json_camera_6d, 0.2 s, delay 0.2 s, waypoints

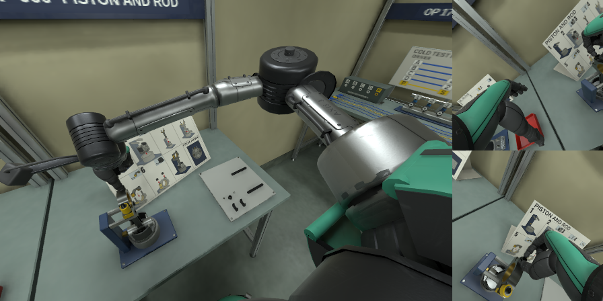R -278 86 427, -2 77 64, -62 -51 59, 1, tips 15 36 124, 16 59 124, 7 44 64, -10 42 56, -22 42 51. L -441 140 238, -2 76 65, 54 55 -63, 96, tips 15 12 123, 21 -106 124, 4 -106 125, -13 -107 122, -28 -104 102. Base. Camera 581, 2 -76 -65
{"right": {"position": [-0.278, 0.086, 0.427], "rotation": [-0.783, 0.383, -0.490, -0.622, -0.512, 0.593], "gripper": 0.001, "thumb": [0.015, 0.036, 0.124], "index": [0.016, 0.059, 0.124], "middle": [0.007, 0.044, 0.064], "ring": [-0.010, 0.042, 0.056], "little": [-0.022, 0.042, 0.051]}, "left": {"position": [-0.441, 0.140, 0.238], "rotation": [0.840, -0.338, 0.426, 0.543, 0.551, -0.634], "gripper": 0.096, "thumb": [0.015, 0.012, 0.123], "index": [0.021, -0.106, 0.124], "middle": [0.004, -0.106, 0.125], "ring": [-0.013, -0.107, 0.122], "little": [-0.028, -0.104, 0.102]}, "base": [0.000, 0.000, 0.000]}

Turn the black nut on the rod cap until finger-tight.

{"right": {"position": [-0.279, 0.086, 0.427], "rotation": [-0.988, 0.080, -0.130, -0.151, -0.642, 0.752], "gripper": 0.000, "thumb": [0.017, 0.050, 0.119], "index": [0.018, 0.046, 0.119], "middle": [0.007, 0.044, 0.064], "ring": [-0.010, 0.041, 0.057], "little": [-0.021, 0.042, 0.051]}, "left": {"position": [-0.442, 0.140, 0.237], "rotation": [0.840, -0.338, 0.425, 0.543, 0.551, -0.633], "gripper": 0.096, "thumb": [0.015, 0.012, 0.123], "index": [0.021, -0.106, 0.124], "middle": [0.004, -0.106, 0.125], "ring": [-0.013, -0.107, 0.122], "little": [-0.028, -0.104, 0.102]}, "base": [0.000, 0.000, 0.000]}
